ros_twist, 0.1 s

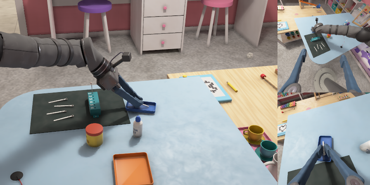R 811 -170 24, 64 -19 -74, -29 -96 0, 3. L 428 47 360, 42 -54 -73, -70 -70 11, 124. Camera 440 -1063 656, 33 79 -52, 93 -37 2

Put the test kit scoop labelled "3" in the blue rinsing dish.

right_twist: {linear: {x: 0.000, y: 0.000, z: 0.000}, angular: {x: 0.00, y: 0.00, z: 0.00}}
right_gripper: {position: 0.014}
left_twist: {linear: {x: 0.000, y: 0.000, z: 0.000}, angular: {x: 0.00, y: 0.00, z: 0.00}}
left_gripper: {position: 0.124}
